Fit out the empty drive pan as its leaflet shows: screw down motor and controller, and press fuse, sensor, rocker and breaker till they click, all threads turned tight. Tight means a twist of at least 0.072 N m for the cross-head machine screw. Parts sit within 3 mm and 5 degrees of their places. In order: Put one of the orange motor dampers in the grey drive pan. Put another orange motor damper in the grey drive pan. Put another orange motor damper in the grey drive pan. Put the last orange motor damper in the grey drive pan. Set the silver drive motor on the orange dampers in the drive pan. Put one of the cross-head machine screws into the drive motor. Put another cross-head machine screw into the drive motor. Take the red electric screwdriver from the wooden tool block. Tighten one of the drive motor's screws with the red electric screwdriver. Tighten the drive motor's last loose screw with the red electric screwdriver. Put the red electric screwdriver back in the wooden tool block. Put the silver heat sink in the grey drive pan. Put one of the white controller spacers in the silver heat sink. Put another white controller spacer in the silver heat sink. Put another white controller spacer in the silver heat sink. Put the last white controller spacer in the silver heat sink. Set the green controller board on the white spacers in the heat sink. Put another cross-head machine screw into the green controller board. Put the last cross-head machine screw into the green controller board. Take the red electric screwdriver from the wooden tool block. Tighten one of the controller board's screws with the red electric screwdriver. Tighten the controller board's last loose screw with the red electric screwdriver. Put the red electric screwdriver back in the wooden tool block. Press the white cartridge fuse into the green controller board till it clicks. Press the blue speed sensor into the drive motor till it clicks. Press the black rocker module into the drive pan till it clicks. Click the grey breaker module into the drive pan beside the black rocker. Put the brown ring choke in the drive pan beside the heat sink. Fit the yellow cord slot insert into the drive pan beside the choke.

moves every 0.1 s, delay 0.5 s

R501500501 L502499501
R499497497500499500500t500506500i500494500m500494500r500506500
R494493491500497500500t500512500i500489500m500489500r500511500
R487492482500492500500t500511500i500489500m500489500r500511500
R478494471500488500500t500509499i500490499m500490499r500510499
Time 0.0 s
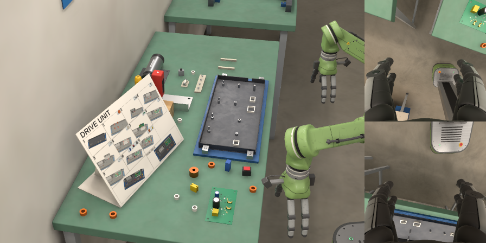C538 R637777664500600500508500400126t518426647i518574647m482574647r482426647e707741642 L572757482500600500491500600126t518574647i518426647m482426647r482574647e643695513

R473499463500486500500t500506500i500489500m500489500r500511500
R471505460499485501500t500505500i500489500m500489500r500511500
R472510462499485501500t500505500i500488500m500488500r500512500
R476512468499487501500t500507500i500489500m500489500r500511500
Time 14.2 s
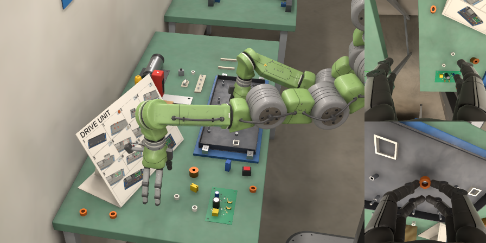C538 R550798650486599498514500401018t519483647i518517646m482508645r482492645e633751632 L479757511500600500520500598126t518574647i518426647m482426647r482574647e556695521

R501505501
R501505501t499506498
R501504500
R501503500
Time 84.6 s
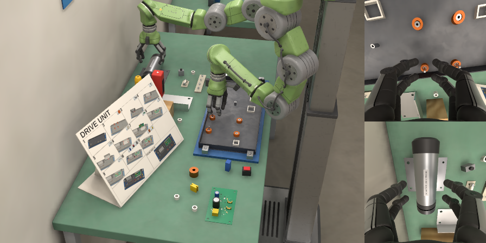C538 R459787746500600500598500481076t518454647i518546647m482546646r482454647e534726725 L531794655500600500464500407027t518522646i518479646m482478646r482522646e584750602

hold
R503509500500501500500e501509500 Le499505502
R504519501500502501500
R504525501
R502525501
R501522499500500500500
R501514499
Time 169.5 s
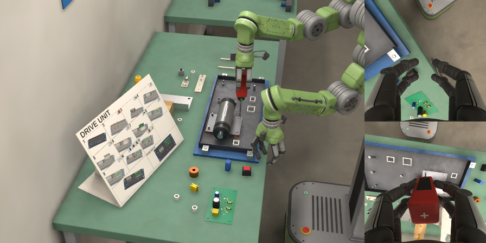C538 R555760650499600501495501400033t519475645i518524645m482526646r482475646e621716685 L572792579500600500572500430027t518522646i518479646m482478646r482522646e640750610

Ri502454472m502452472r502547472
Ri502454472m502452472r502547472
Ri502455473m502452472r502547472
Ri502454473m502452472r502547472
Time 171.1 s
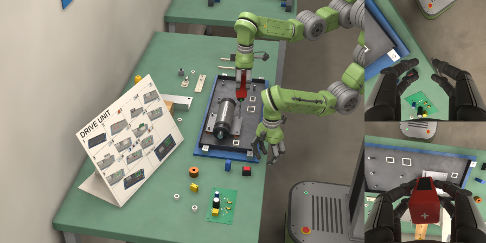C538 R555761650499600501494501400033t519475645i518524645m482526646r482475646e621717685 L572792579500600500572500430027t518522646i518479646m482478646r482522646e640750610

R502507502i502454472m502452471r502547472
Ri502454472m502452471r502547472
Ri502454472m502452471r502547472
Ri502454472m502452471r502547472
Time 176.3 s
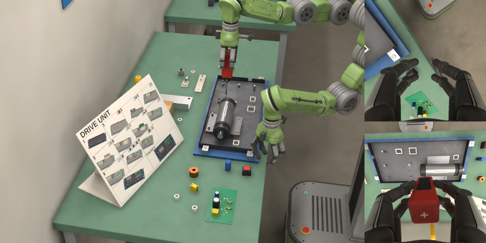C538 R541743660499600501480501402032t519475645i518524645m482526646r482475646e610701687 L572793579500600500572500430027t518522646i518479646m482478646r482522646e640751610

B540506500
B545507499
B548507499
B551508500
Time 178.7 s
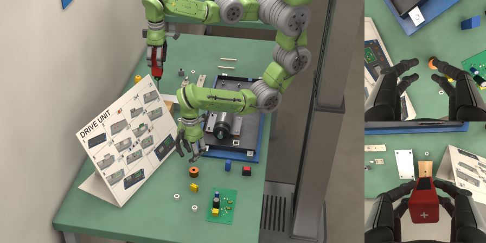C538 R472743663499600501480501402032t519475645i518524645m482526646r482475646e541701691 L503793583500600500571500430027t518522646i518479646m482478646r482522646e571751614

R503503502i501455472m501452472r501547471
R503508502500499500500i501455472m501452472r501547471
R503508502i501455472m501452472r501547471
R504507502501499499500i501455472m501452472r501547471
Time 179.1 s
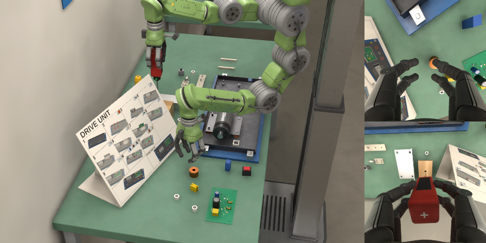C538 R472743663499600501480501402032t519475645i518524645m482526646r482475646e542701691 L503793583500600500571500430027t518522646i518479646m482478646r482522646e571751614

Ri501455472m501452471r501547471
R503499501i501455472m501452471r501547471
Ri501455472m501452472r501547471
Ri501455472m501452472r501547471
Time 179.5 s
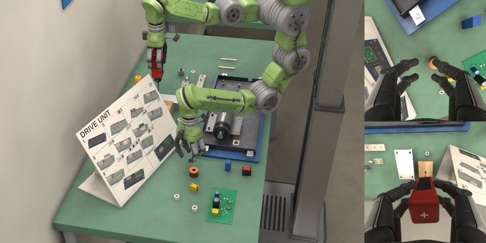C538 R472746664499600501481501402032t519475645i518524645m482526646r482475646e542704691 L503793583500600500571500430027t518522646i518479646m482478646r482522646e571751614

Ri501455472m501452472r501547471
Ri501455472m501452471r501547471
Ri501455472m501452471r501547471
Ri501455472m501452472r501547471
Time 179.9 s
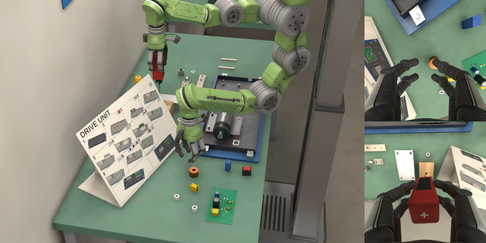C538 R473747664500600502481502402032t519475645i518524645m482526646r482475646e543704691 L503793583500600500571500430027t518522646i518479646m482478646r482522646e571751614

Ri501455472m501452472r501547471
Ri501455472m501452472r501547471
Ri502455472m502452471r502547471
Ri502455472m502452471r502547471
Ri502455472m502452471r502547471
Ri502455472m502452472r502547471
R502498501i502455472m502452472r502547471
R503497501i502455472m502452471r502547471
Ri502455472m502452471r502547471
R502498501i502455472m502452471r502547471
Ri502455472m502452471r502547471
Ri502455472m502452471r502547471
Ri502455472m502452471r502547471
Ri502455472m502452471r502547471
Rt499532486i502455472m502452472r502547471
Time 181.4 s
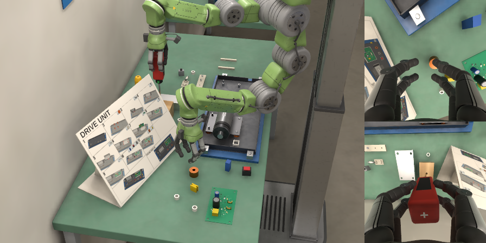C538 R473747664500600502481502402032t519475645i518524645m482526646r482475646e543704691 L503793583500600500571500430027t518522646i518479646m482478646r482522646e571751614

Ri502455472m502452472r502547471
Ri502455472m502452471r502547471
Ri502455472m502452471r502547471
Ri502455472m502452472r502547471
R501499501t499532485i502455472m502452472r502547471
R501502500i502455472m502452472r502547471
R501503500i502455472m502452472r502547471
R501504500i502455472m502452472r502547471
R500503500499500501500i502455472m502452472r502547471
R500503501i502455472m502452472r502547471
R501503501i502455472m502452472r502547471
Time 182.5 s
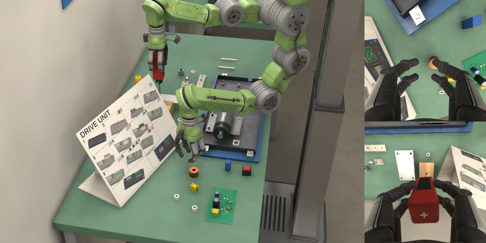C538 R473748664500600502481502402032t519475645i518524645m482526646r482475646e543704691 L503793583500600500571500430027t518522646i518479646m482478646r482522646e571751614

R501503501i502455472m502452472r502547471
R501503501i502455472m502452472r502547471
R502503501i502455472m502452471r502547471
Ri502455472m502452471r502547471
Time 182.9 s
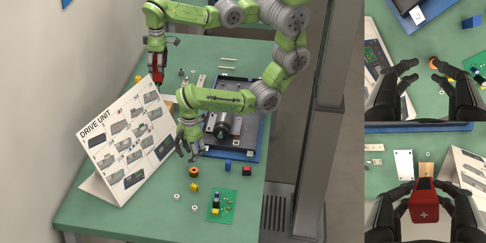C538 R473750664500600501481501402032t519475645i518524645m482526646r482475646e543706691 L503793583500600500571500430027t518522646i518479646m482478646r482522646e571751614

Ri502455472m502452472r502547471
Ri502455472m502452472r502547471
R502499501i502455472m502452472r502547471
Ri502455472m502452472r502547471
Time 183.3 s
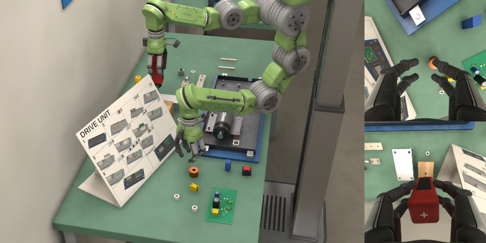C538 R472752664500600501481501402032t519475645i518524645m482526646r482475646e543708691 L503793583500600500571500430027t518522646i518479646m482478646r482522646e571751614

R501503501i502455472m502452472r502547471
R501511501i502455472m502452472r502547471
R501518501i502455472m502452472r502547471
R502521501i502455472m502452472r502547471
R502520501i502455472m502452472r502547471
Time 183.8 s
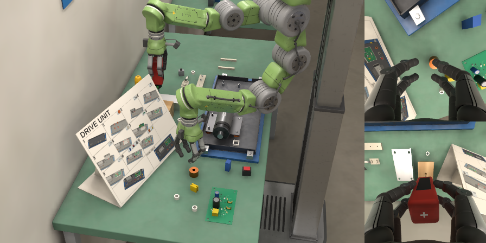C538 R473753664500600501481501402032t519475645i518524645m482526646r482475646e543708691 L503793583500600500571500430027t518522646i518479646m482478646r482522646e571751614

R502518500i502455472m502452472r502547471
R502513500i502455472m502452472r502547471
R502508501i502455472m502452472r502547471
R502504501i502455472m502452472r502547471
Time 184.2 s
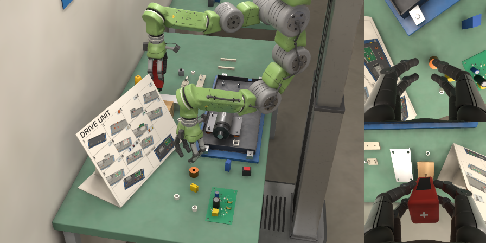C538 R472760664500600502481502402032t519475645i518524645m482526646r482475646e543712692 L503793583500600500571500430027t518522646i518479646m482478646r482522646e571751614

R501500501i502455472m502452472r502547471
Ri502455472m502452472r502547471
Rt499532486i502455472m502452472r502547471
Ri502455472m502452472r502547471
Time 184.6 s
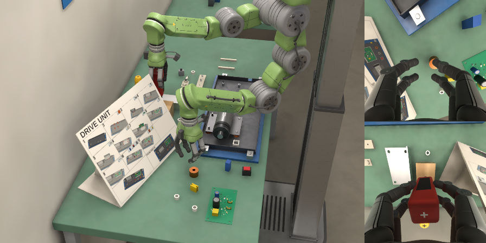C538 R472767664500600502481502402032t519475645i518524645m482526646r482475646e544716692 L503793583500600500571500430027t518522646i518479646m482478646r482522646e571751614

R502499501t499517495i502474490m502473490r502527490
Rt500500499i500499500m500499500r500501500
Rt500499500i500501500m500501500r500499500
Rt500499500i500501500m500501500r500499500
Rt500499500i500501500m500501500r500499500
Rt500498500i500502500m500502500r500499500
Rt500495500i500507500m500505500r500494500
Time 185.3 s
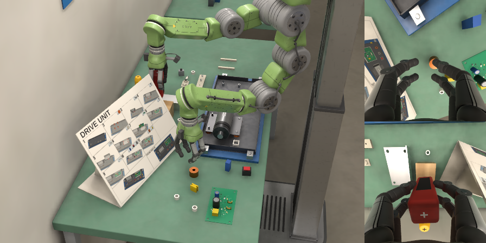C538 R472768664499600501481501402034t519474646i518524646m482526646r482474646e544716692 L503793583500600500571500430027t518522646i518479646m482478646r482522646e571751614

Rt500494500r500494500
Rt500497501m500503500r500496500
hold
hold
hold
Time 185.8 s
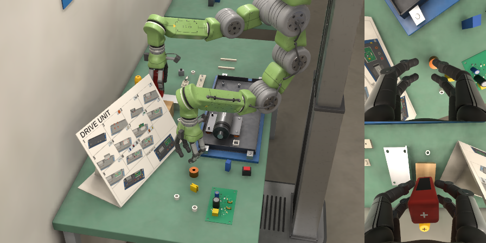C538 R472768664499600501481501402042t519470646i518528646m482530646r482471647e544716692 L503793583500600500571500430027t518522646i518479646m482478646r482522646e571751614

R501493501
R501485501 L501499502500501500500t500498500i500502500m500502500r500498500
R501475501 L500496508500504499500t500495500i500505500m500504500r500496500
R502468502 L498492517499509498500
R504460506500504499500 L495487530498516498500t500495500i500504500m500504500r500496500
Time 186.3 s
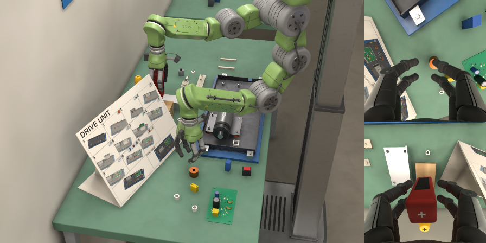C538 R472768664499600501481501402050t519467647i518533646m482533646r482467646e544717692 L503793583500600500571500430027t518522646i518479646m482478646r482522646e571751614

R507459513499509499500 L493484540498523497500t500499500i500501500m500501500r500499500
R513473529498518500500 L493482547496528497500t500497499i500505499m500505499r500495499
R520491543497526500500 L494482551495530497500t500499500i500501500m500501500r500499500
R523505549497528500500t500499500 L497486554494530498500t500498499i500503499m500502499r500498499
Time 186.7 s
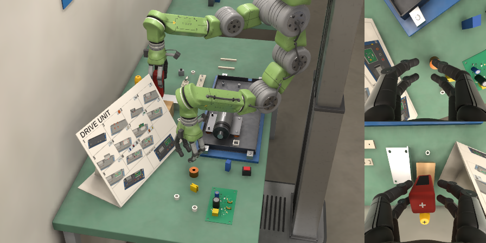C538 R472760664499600501481501402050t519467647i518533646m482533646r482467646e543712692 L502792585501600500568499427021t518518646i518482646m482480646r482519646e570750614

R522513550498526500500 L499490554494530500500t500495499i500507498m500506498r500494498
R520518548498523500500 L502496553494527501500t500500501i500501500m500501500r500500501
R519519547498521500500 L504500553494523502500t500498499i500504499m500504499r500496499
R518520547499519500500 L504504553493518502500t500503501i500495502m500498502r500503502
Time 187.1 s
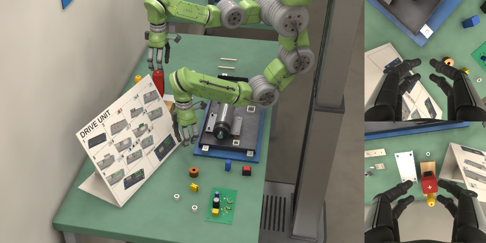C538 R476747672499600499463499407050t519467647i518533646m482533646r482467646e548710698 L499785603504600494538493408013t518515646i518485646m482484646r482516646e569745618

R518520548500516501500 L503505554494515502500r500502501
R518519549500514501500 L501505554495511502500i500496501
R518517548500512500500 L499506553496508501500
R517515549500510500500 L495508553496506501500m500499500
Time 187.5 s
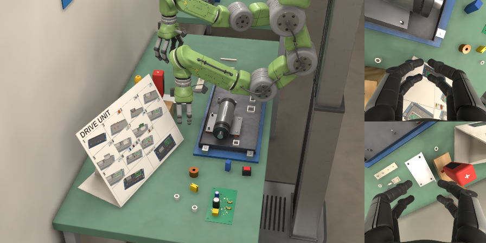C538 R485753695496600495429493430051t519466647i518533646m482533646r482467646e558721709 L498782629498598481492481402007t518513646i518489645m482487645r482513646e571744623

R517513549501508500500 L491509552497504501500
R518511548501506499500 L486511549497502500500
R518510548501504499500 L480513545497499500500
R519508548501502498500 L475515534498495501500
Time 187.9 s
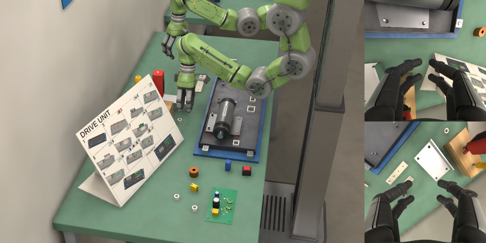C538 R492760714493600495417491445051t519466647i518533646m482533646r482467646e568730717 L499784649492596473477472407013t518515646i518485647m482486647r482515646e567744630

R520507548502501498500 L473515522498493502500
R520505547502501498500 L478511510499494502500
R521503546502500497500 L485506502500496502500
R520501541502500497500 L492503497
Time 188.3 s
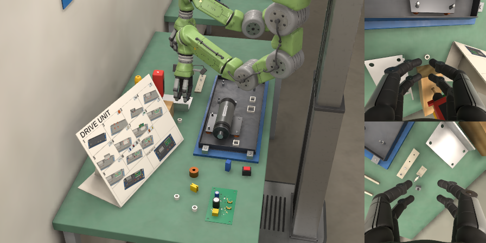C538 R500766738493600495411492455051t519466647i518533646m482533646r482467646e574733724 L492790674491593465472464411013t518515647i518485646m482485647r482515646e555742645

R517500534503500497500 L498500497501499501500
R513500524 L500499498
R508500514
R504499506501500499500
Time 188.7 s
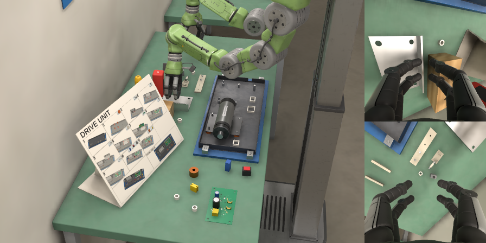C538 R507769757495600497410494456051t519466647i518533646m482533646r482467646e576733729 L483795680492592461479460411013t518515647i518485646m482485647r482515646e546738653

hold
hold
hold
R501499498
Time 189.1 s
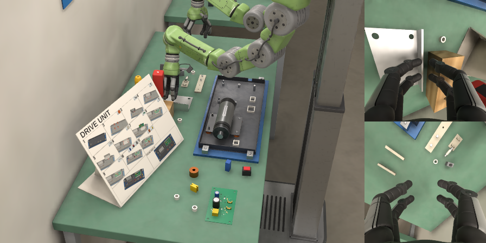C538 R514770771499600499410498456051t519466647i518533646m482533646r482467646e577731733 L482795680492592462481461410013t518515647i518485646m482485647r482515646e545738653

hold
hold
hold
hold
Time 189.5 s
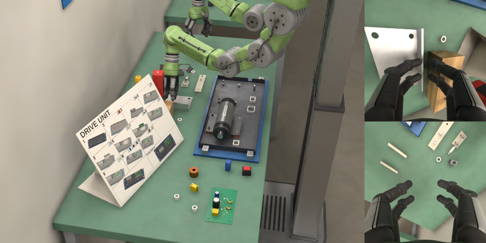C538 R514770772500600499410499456051t519466647i518533646m482533646r482467646e577731733 L482795680492592462481461410013t518515647i518485646m482485647r482515646e546738653

R500499498 L501499498
R500499497 L501500497
L501500497
hold
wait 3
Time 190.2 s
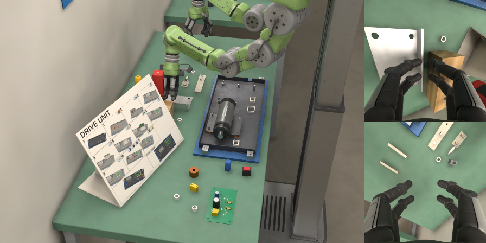C538 R514770772500600499410499456051t519466647i518533646m482533646r482467646e577731733 L482795680492592462481461410013t518515647i518485646m482485647r482515646e546738653

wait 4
L499508499
L498516499
L498516499
L500511499
L501506499
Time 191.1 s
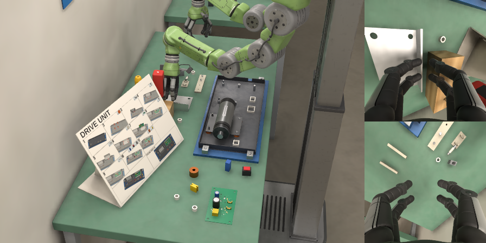C538 R514770771500600499410499456051t519466647i518533646m482533646r482467646e577731733 L482795679492592462481461410013t518515647i518485646m482485647r482515646e546738653

hold
hold
Lt500497500i500502500m500503500r500498500
Lt500495500i500504500m500505500r500495500
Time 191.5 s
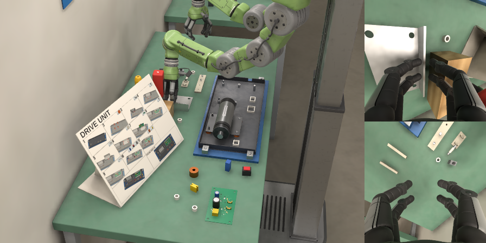C538 R514770771500600499410499456051t519466647i518533646m482533646r482467646e577731733 L481801680492592461481461410013t518515647i518485646m482485647r482515646e545739653

Lt500495500i500504500m500505500
Lt500495500i500505500m500505500r500495500
Lt500495500i500505500m500505500r500495500
Lt500500499i500499500m500500499r500495500
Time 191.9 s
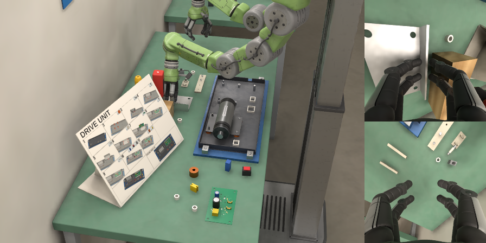C538 R514770771500600500410499456051t519466647i518533646m482533646r482467646e577731733 L481802680492592462481461410013t518515647i518485646m482485647r482515646e545739653

Lt500493496i500510495m500511495r500490495
Lt500479488i500529483m500530482r500472483
Lt500469480i500543469m500543468r500459468
Lt500467477i500544465m500545464r500457464
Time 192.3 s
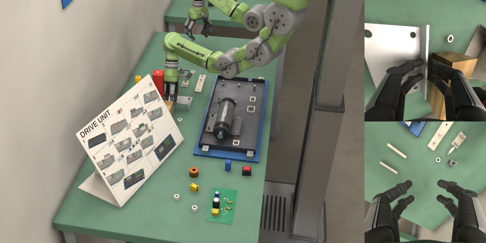C538 R514770771500600499410499456051t519466647i518533646m482533646r482467646e577731733 L481802680492592462481461410003t518509647i518489647m482489648r482510647e545739653

hold
Li500543466m500544465
Lr500457464
hold
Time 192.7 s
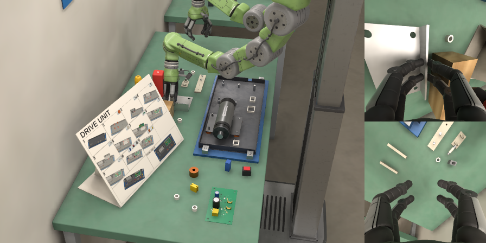C538 R514770771500600499410499456051t519466647i518533646m482533646r482467646e577731733 L481802680492592462481461410000t518507646i518492645m482492646r482508646e545739653

hold
L501498500501500500500
L501496502504500500500
L502495504506499499500
L502495505507499499500
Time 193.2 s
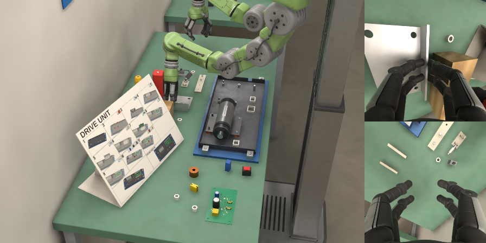C538 R514770771500600499410499456051t519466647i518533646m482533646r482467646e577731733 L481802680492592463481462410000t518507646i518492645m482492646r482507646e545739653

L502494505508500499500
L502493504508500499500
R501499499 L502492503508500498500
L502492503509500498500
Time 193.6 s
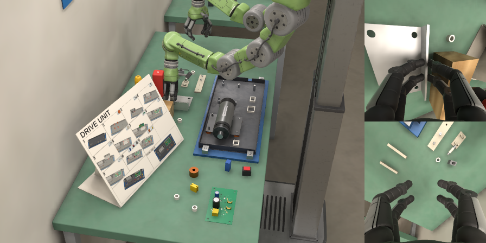C538 R514770771500600500410499456051t519466647i518533646m482533646r482467646e577731733 L481801681494595470481469407000t518507645i518493645m482493645r482507645e545740651

L501492503509500499500t500470479i500543465r500459466
L501492502508500499500
L501489502509500499500t500471480i500544464m500545463r500460468
L501488502509500498500
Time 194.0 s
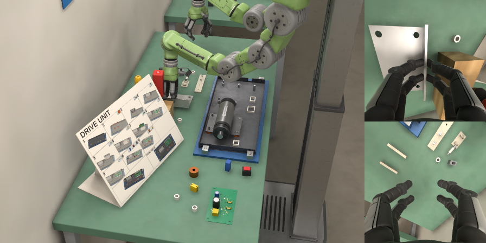C538 R514770771500600499410499456051t519466647i518533646m482533646r482467646e577731733 L482799684497598482480481404000t518506645i518492646m482492646r482506644e546741649

L502488502509500498500t500472481i500545462m500546462r500461469
L502487502509500499500
L501488501508500499500
L501490500506500499500
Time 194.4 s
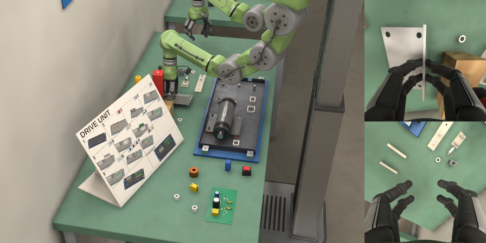C538 R514770771500600499410499456051t519466647i518533646m482533646r482467646e577731733 L482795685499600495480494402000t518504644i518491646m482491646r482505644e547742646

L501493500
hold
L501498499501500499500t500473482m500546461r500461470
hold
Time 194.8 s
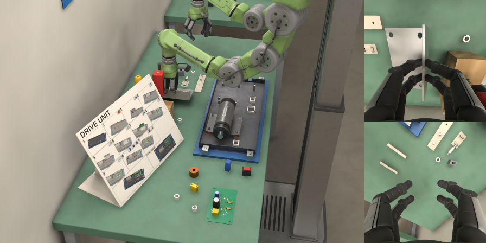C538 R514770771500600499410499456051t519466647i518533646m482533646r482467646e577731733 L483791687500600505479505402000t518504644i518491646m482491646r482505644e547743643

hold
L506494500501504500500
L512489502501508500500
L520485505501514500500t500473483i500546461r500461471
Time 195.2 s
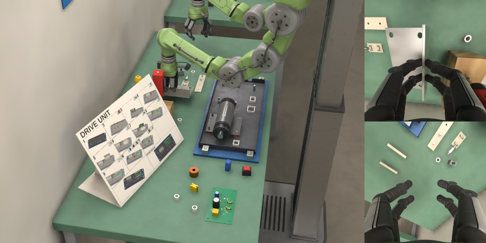C538 R514770771500600499410499456051t519466647i518533646m482533646r482467646e577731733 L483790687501600508480508402000t518504644i518491646m482491646r482505644e547743642

L526484508502520500500
L530486509502524499500
L532489509501525499500
L532492509501525498500
